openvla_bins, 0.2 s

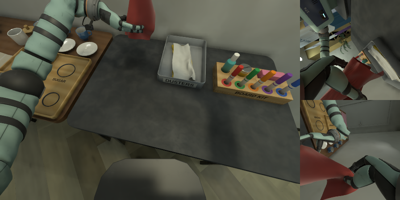R -21 -381 312, 7 -20 98, -97 -25 2, 0, tips 14 37 102, 18 47 104, 3 49 104. L -58 -275 435, 78 -29 55, -56 -73 40, 80, tips 13 7 104, 18 -86 105, 4 -85 105. Base. Head 0 49. Camera 468, 0 -48 -88

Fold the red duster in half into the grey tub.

128 128 128 128 128 128 0 128 128 128 128 128 128 128 128 128 128 128 128 128 128 128 252 128 128 128 128 128 128 128 128 128 128 128 128 128 128
